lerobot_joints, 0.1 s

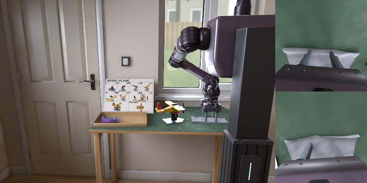R joints 76 -4 -127 56 -54 12 -20, 473 -5 23, -10 0 -99, -6 -100 0, 56. L joints 69 9 -116 85 -57 -23 161, 385 1 23, 10 -1 -100, 6 100 -1, 56. Torso joints 843. Base. Camera -921 419 514, 97 7 -21, 7 -100 -1
{"right_j1.pos": 76.0, "right_j2.pos": -3.5, "right_j3.pos": -127.1, "right_j4.pos": 56.3, "right_j5.pos": -54.1, "right_j6.pos": 12.1, "right_j7.pos": -20.1, "right_grip.pos": 51, "left_j1.pos": 69.4, "left_j2.pos": 9.2, "left_j3.pos": -116.1, "left_j4.pos": 85.1, "left_j5.pos": -56.7, "left_j6.pos": -23.3, "left_j7.pos": 161.4, "left_grip.pos": 51, "t1.pos": 842.8, "forward.pos": 0.0, "left.pos": 0.0, "turn_left.pos": 0.0}

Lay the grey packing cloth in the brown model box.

{"right_j1.pos": 73.9, "right_j2.pos": -4.5, "right_j3.pos": -127.3, "right_j4.pos": 53.1, "right_j5.pos": -53.7, "right_j6.pos": 11.9, "right_j7.pos": -21.5, "right_grip.pos": 51, "left_j1.pos": 67.1, "left_j2.pos": 9.1, "left_j3.pos": -115.7, "left_j4.pos": 82.8, "left_j5.pos": -55.5, "left_j6.pos": -24.2, "left_j7.pos": 159.0, "left_grip.pos": 51, "t1.pos": 843.8, "forward.pos": 0.0, "left.pos": 0.0, "turn_left.pos": 0.0}
